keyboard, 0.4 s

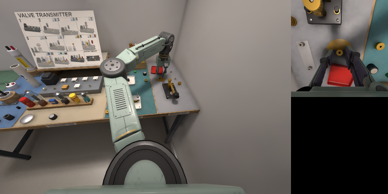R 115 454 594, 0 100 -1, -99 0 -12, 36. Base. Camera 482, 0 77 64, 100 0 0

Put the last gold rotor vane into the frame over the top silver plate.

> d1 f5
